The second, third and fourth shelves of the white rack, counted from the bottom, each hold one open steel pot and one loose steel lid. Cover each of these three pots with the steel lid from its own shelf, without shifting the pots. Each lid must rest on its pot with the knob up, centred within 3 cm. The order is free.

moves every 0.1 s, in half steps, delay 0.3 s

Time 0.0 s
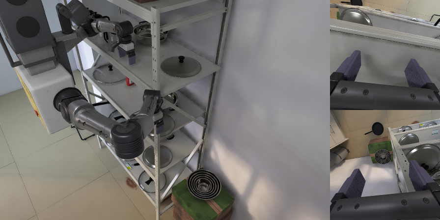C542 R489717462500600500438500578094e472653383 L449677556500600500437500578094e389650608

hold
B500496502
B500485508
B500470517
B500457524
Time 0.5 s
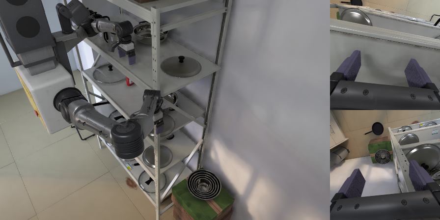C542 R489717462500600500438500578094e472653383 L449677556500600500437500578094e389650608

B499447530
B497441533
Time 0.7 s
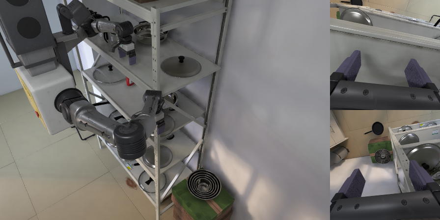C542 R491717461500600500436500577094e474653383 L450677555500600500436500577094e389650607

B496439534
B495442532
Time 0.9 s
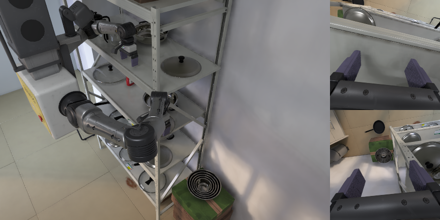C542 R498717458500600500433500575094e483653380 L454677550500600500433500575094e390650601

B494449529
B494460524
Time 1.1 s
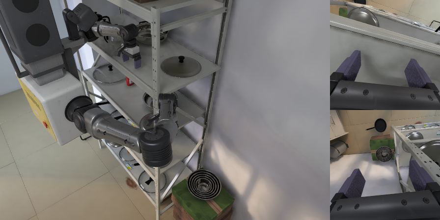C542 R507717454500600500430500571094e495653376 L458677544500600500430500571094e392650592

B495473516
B498488507
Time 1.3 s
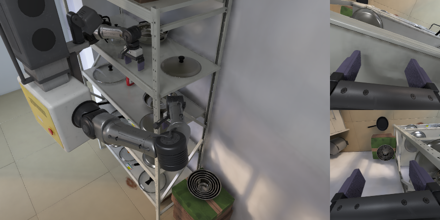C542 R515717451500600500426500568094e508653372 L462677538500600500426500568094e394650583

hold
hold
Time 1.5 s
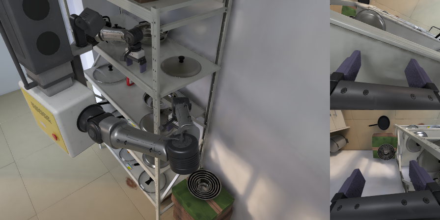C542 R521717448500600500424500565094e517653369 L464677534500600500424500565094e395650575

hold
hold
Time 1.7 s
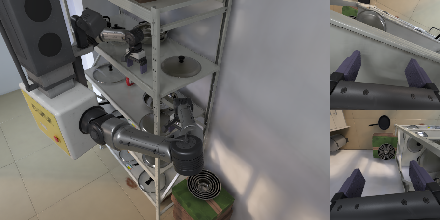C542 R522717448500600500424500565094e520653368 L465677533500600500424500565094e396650573

hold
L511484503504500496470e500474492
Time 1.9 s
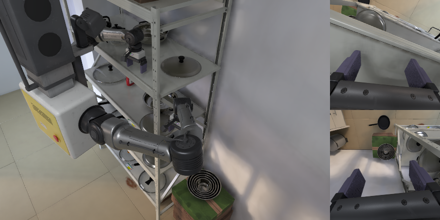C542 R521717448500600500424500565094e520653368 L464677533500600500424500565094e395650573

L527466505511500492500e503450480
L547450508519502485500e514444469
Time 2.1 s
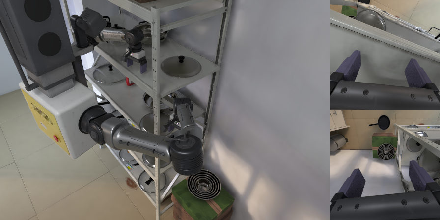C542 R521717448500600500424500565094e520653368 L464677533500600500424500565094e395650573

L565446509523502480500
L579452512526502478500
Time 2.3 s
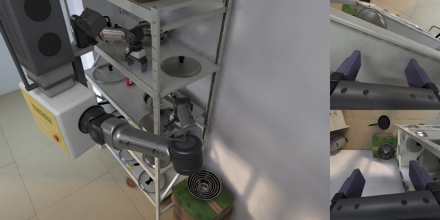C542 R521717448500600500424500565094e520653368 L466675534502600502424500565094e395648573

L588466515527504476500
L592480517526508475500
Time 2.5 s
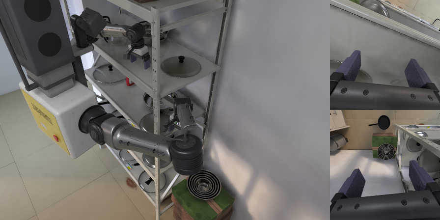C542 R521717448500600500424500565094e520653368 L472670535508599509424500565092e397642569

L592488517526510475500
L585492515524512476500
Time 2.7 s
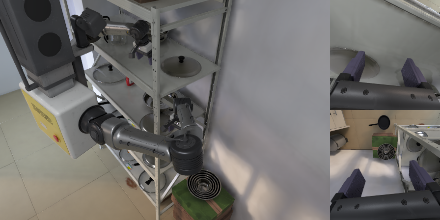C542 R521717448500600500424500565094e520653368 L480665536516597519425500566074e401638565

L575490514524514476500
L565486512521518476500
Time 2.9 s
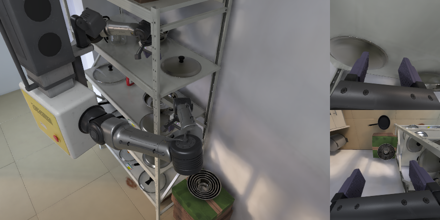C542 R521717448500600500424500565094e520653368 L490663538525593527427500568064e405637561

L556484509520520475500
L548484509519520476500
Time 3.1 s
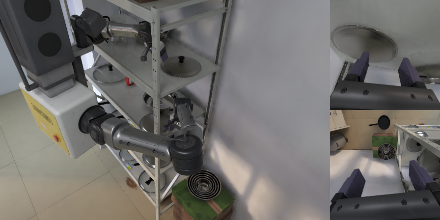C542 R521717448500600500424500565094e520653368 L499662539534588533430500571064e409636558

L544484508517522478500
L538482508514522478500
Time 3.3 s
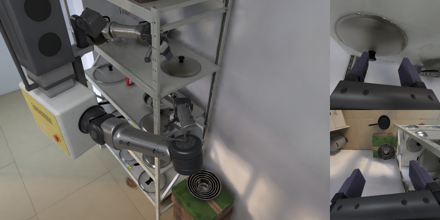C542 R521717448500600500424500565094e520653368 L506660540544582537435500576064e412636556

L531484506513522479500
L523488503510518482500
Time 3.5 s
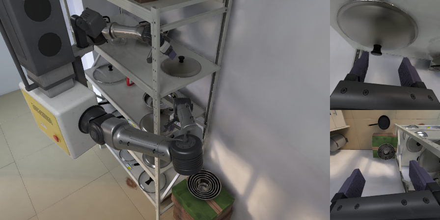C542 R521717448500600500424500565094e520653368 L510659541553575539441500581064e412637556

L516492502506512489500
L508496500503506494500
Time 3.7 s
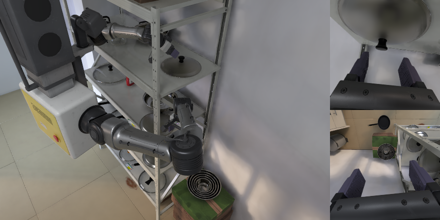C542 R521717448500600500424500565094e520653368 L514657542562569538448500585064e412638556

L503498500
hold
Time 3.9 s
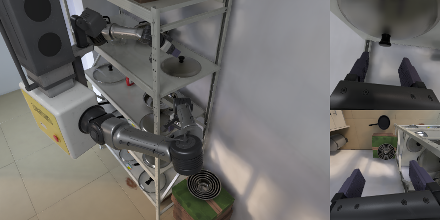C542 R521717448500600500424500565094e520653368 L517655542568563536453500588064e411639557

hold
L513510507
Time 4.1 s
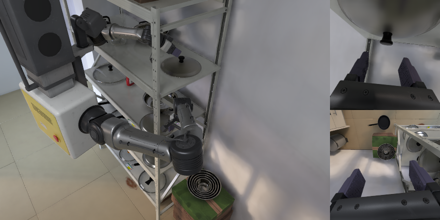C542 R521717448500600500424500565094e520653368 L517655542570562536454500589064e411639558

L525520514
L538536522
L544544525
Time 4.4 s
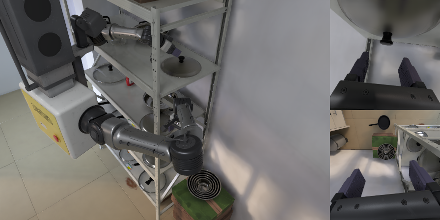C542 R521717448500600500424500565094e520653368 L517655542570562536454500589064e411639558

L539544520
L530538516500498500460
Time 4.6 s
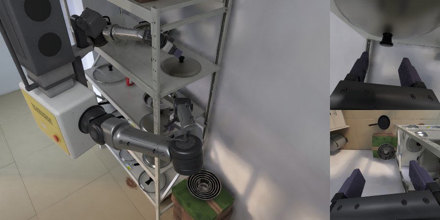C542 R521717448500600500424500565094e520653368 L520657544570562536454500589064e413641557

L520528512500498500460
L514520509501500499460
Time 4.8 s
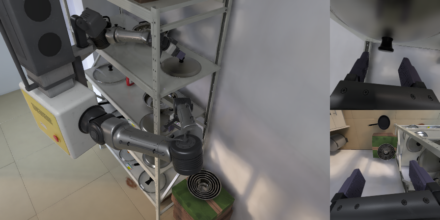C542 R521717448500600500424500565094e520653368 L525662547569562536454500589064e416644556

L507510504
L503504500500500500460
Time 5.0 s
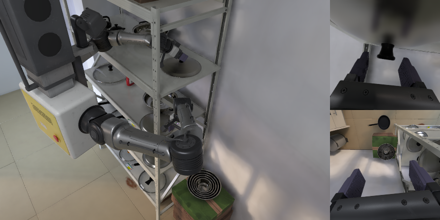C542 R521717448500600500424500565094e520653368 L528666548569563536454500589064e418647555

L500500497500500500460
L500500500500500500461
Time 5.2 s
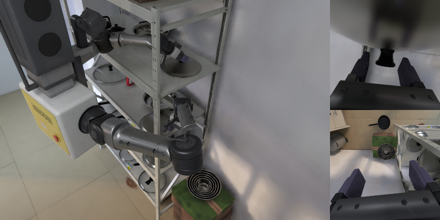C542 R521717448500600500424500565094e520653368 L530668549569562536454500589057e419648555

L500500500
hold
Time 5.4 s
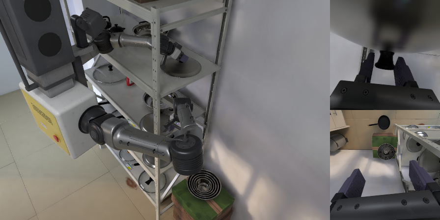C542 R521717448500600500424500565094e520653368 L530669549569562537454500589039e419649554

hold
L491490514
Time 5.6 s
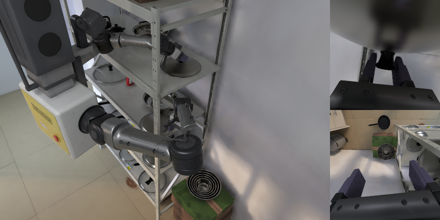C542 R521717448500600500424500565094e520653368 L530669549569562536454500589034e419649554

L484476532500496500500
L475462552499492499500
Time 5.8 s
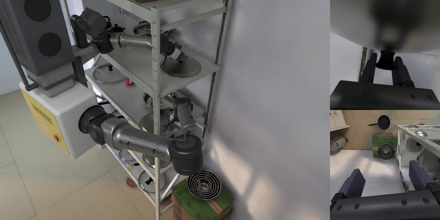C542 R521717448500600500424500565094e520653368 L530669549569562537454500589034e419649554

L470452563500490500500
L464450569500488500500
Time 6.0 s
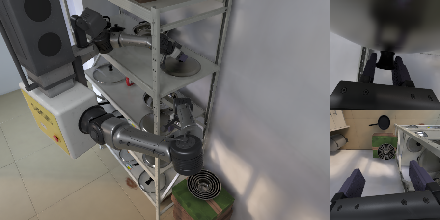C542 R521717448500600500424500565094e520653368 L529668551569562537453500589034e419648555

L464448572500486500500
L465450570500484500500
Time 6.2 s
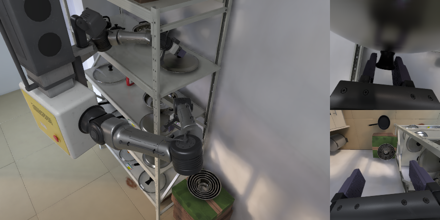C542 R521717448500600500424500565094e520653368 L526663557568562539451500587034e416647557

L467456566500484500500
L472466555500488500500
